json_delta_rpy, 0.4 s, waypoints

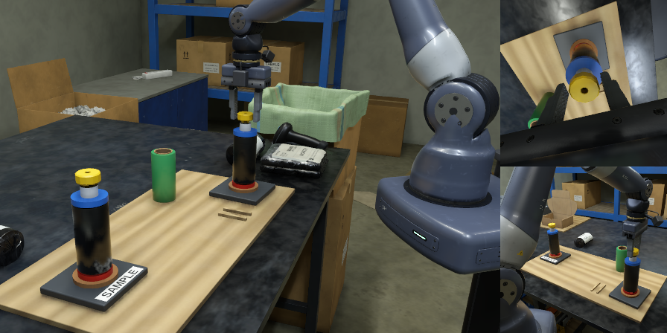R 361 -387 217, 0 1 -100, -77 63 1, 49. Base. Camera 715 761 509, -29 -90 -33, -95 30 3

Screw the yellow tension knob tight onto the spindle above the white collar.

{"arm": {"position": {"x": -0.2, "y": 0.2, "z": -0.2}, "rotation": {"roll": 0.0, "pitch": -0.3, "yaw": 49.8}}, "base": {"forward": 0.0, "left": 0.1, "turn_left": 0.0}}
